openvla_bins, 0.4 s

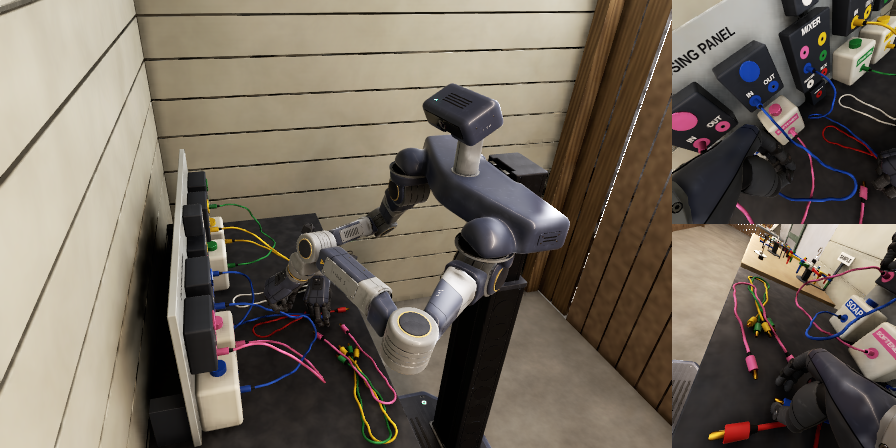R -31 295 1468, 12 89 44, -22 46 -86, 23, tips 15 28 124, 24 66 125, 7 66 125, -10 40 66, -21 40 59. L -124 204 1197, 15 73 67, 99 -13 -8, 0, tips 15 -42 124, 24 -50 125, 6 -51 125, -10 -42 61, -21 -40 55. Base. Camera 1014, 2 -86 -51

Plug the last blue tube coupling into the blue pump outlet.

128 132 120 128 128 128 60 128 128 128 128 128 128 128 128 128 128 128 128 128 128 128 128 128 128 128 128 128 2 128 128 128 128 128 128 128 128 128 128 128 128 128 128 128 128 128 128
